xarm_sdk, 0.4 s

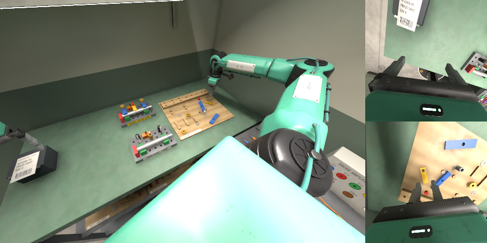R 509 -631 968, 0 0 -100, -37 93 0, 27. L 566 237 1093, 0 0 -100, 0 -100 0, 110. Base. Head -40 48. Camera 115 -52 1444, 51 -43 -75, -64 -77 0
right.set_servo_cartesian([508.9, -631.4, 968.4, 179.9, -0.2, -158.5])
right.set_gripper_position(210)
left.set_servo_cartesian([566.4, 236.9, 1093.4, -180.0, 0.1, 0.0])
left.set_gripper_position(850)
base.move(0.0, 0.0, 0.0)
head.move(-39.8, 48.3)

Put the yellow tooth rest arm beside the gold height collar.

right.set_servo_cartesian([509.3, -641.2, 920.3, 180.2, -0.4, -158.7])
left.set_servo_cartesian([566.4, 237.0, 1093.3, -180.0, 0.1, 0.0])
base.move(0.0, 0.1, 0.0)
